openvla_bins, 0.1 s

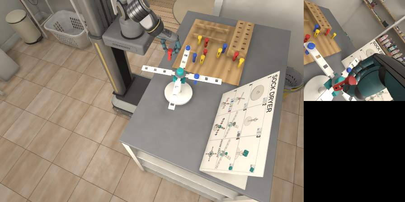R 76 -211 769, 7 50 86, 99 10 -14, 16, tips 13 24 104, 18 54 105, 3 53 105. Base. Camera 1717, -7 -49 -87

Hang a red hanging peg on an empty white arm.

113 129 137 128 124 121 5 128 128 128 128 128 128 128 128 128 128 128 128
